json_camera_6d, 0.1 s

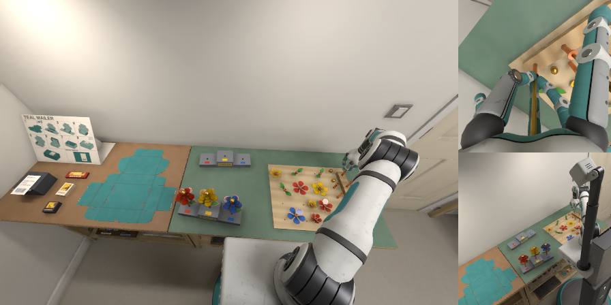R 667 93 964, 0 64 77, -100 -5 4, 2, tips 0 -9 146, 106 -34 135, 6 7 147, -6 7 146, -106 -34 135. Base. Camera 895, 0 -64 -76
{"arm": {"position": [0.667, 0.093, 0.964], "rotation": [-0.065, 0.767, -0.638, -0.998, -0.049, 0.042], "gripper": 0.002, "thumb": [0.000, -0.009, 0.146], "index": [0.106, -0.034, 0.135], "middle": [0.006, 0.007, 0.147], "ring": [-0.006, 0.007, 0.146], "little": [-0.106, -0.034, 0.135]}, "base": [0.000, 0.000, 0.000]}

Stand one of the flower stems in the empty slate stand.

{"arm": {"position": [0.666, 0.095, 0.966], "rotation": [-0.065, 0.766, -0.639, -0.998, -0.050, 0.041], "gripper": 0.000, "thumb": [0.000, -0.003, 0.142], "index": [0.102, -0.033, 0.139], "middle": [0.002, 0.002, 0.143], "ring": [-0.002, 0.002, 0.142], "little": [-0.102, -0.033, 0.139]}, "base": [0.000, 0.000, 0.000]}
